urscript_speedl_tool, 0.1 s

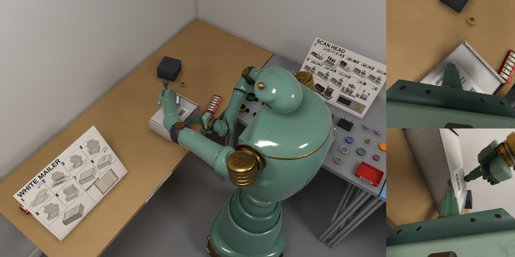R 0 1370 1072, -77 33 55, -26 -94 20, 0. L -117 1348 1164, 0 82 57, 100 1 -2, 0. Base. Camera 2301, 0 81 59, 100 0 0

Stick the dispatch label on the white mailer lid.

speedl(in_tool([-0.001, 0.006, 0.013, 0.00, 0.00, 0.00]), a=5) # right
rq_move(255) # right
speedl(in_tool([0.000, 0.000, 0.000, 0.00, 0.00, 0.00]), a=5) # left
rq_move(255) # left
set_base([0.000, 0.000, 0.00])
